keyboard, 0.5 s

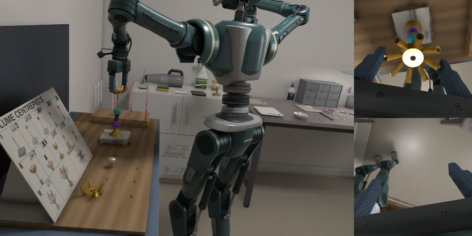R 416 46 1849, 0 100 0, 74 0 67, 110. L -223 292 1285, 0 100 0, 36 0 93, 86. Base. Camera 548, 3 30 95, 99 -11 0

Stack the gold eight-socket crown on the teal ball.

L> f8 x10
